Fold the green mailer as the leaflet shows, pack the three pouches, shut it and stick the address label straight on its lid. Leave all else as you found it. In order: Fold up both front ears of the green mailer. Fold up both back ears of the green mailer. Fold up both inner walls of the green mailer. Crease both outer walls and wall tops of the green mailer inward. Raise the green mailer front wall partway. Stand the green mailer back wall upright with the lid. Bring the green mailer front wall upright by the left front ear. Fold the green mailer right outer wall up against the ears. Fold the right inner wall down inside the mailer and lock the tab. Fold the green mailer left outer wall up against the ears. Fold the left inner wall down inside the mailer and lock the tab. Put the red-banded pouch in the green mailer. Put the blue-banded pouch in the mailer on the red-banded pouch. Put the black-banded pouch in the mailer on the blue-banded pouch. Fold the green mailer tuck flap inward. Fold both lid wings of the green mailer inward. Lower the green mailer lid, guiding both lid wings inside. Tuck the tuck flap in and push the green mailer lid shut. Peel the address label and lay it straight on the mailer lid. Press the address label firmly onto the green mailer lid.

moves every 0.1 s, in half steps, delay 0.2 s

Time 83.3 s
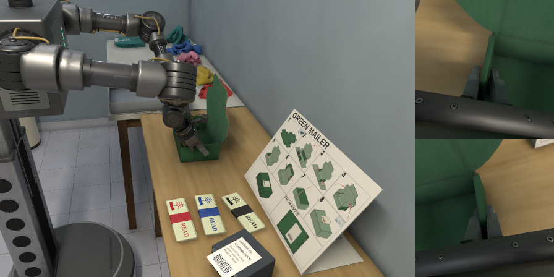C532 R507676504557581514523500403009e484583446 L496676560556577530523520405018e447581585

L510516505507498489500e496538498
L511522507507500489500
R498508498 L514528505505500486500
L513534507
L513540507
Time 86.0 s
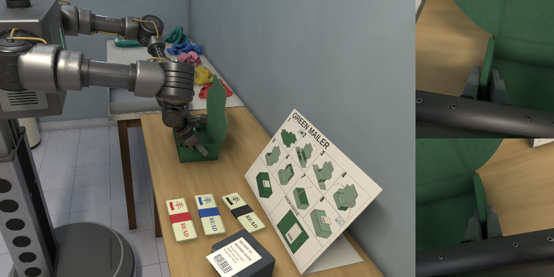C532 R506676504558581513522500402009e484583447 L497677560561573531523521405018e447585586

R502508502 L520502504476506502500
L506490501468502503506
L491478493476502504500
L479466490488502505505
L465452489495500508500e499454510
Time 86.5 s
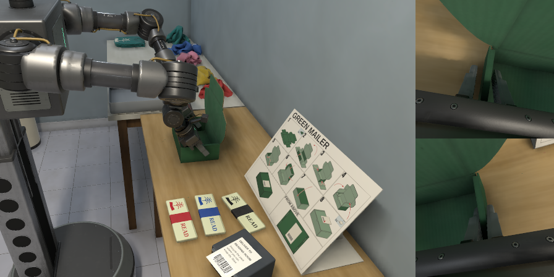C532 R507676504557581514524500403009e484582446 L498675560557581513520501402027e442579599

L455438492495498512500
L449432505482494516500
L452432522466486521500
R505506507 L462442537452478522500
R513504513500496502500 L472452546444474523500
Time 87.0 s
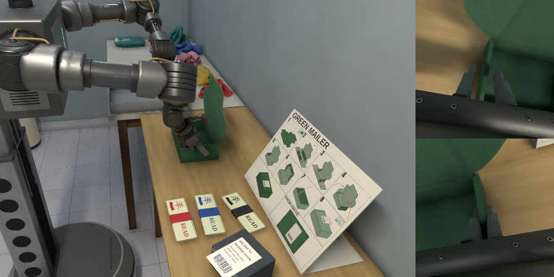C532 R507676504557581515525501403009e484582446 L486658560546589503526489404031e436565609

R524504522500494502500e499494510 L477456548440472523500
R528504527500492500500e501490512 L482456547440472521500
R524504522500492500500e499498508 L481454548440474521500
R519502516e500502504 L481452548440474521500
R511502509e500502504 L481452548440472521500
